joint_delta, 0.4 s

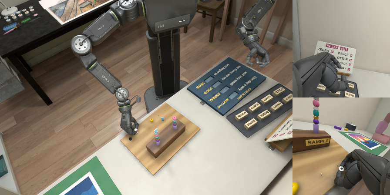R joints 75 65 -117 99 6 -33 133, 540 -331 9, 27 33 -90, 86 -50 7, 5, tips 15 25 90, 15 49 93, 6 37 62, -9 34 55, -18 33 50. L joints 61 79 -76 134 9 -54 145, 521 250 236, 62 -55 -56, -71 -70 -9, 12, tips 14 -22 90, 14 -57 92, 5 -36 62, -8 -34 56, -18 -33 50. Torso joints 719. Base. Camera 1081 -286 906, -64 5 -77, 23 97 -13

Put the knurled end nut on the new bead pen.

R518508497518522489482496t500503498i501497497m500500497r500500498l500500498 L500501500500500500500500t500500500i500500500m500500500r500500500l500501500 B500500500
